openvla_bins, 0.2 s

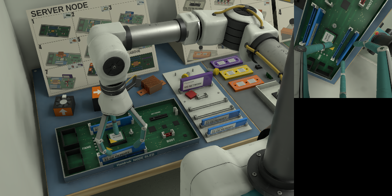R -74 124 878, 3 73 68, 34 63 -69, 71, tips 0 -42 199, 36 21 199, -36 21 199. Camera 1575, -2 -75 -66

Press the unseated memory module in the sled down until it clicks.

127 127 129 126 128 128 103 128 128 128 128 128 128 128 128 128
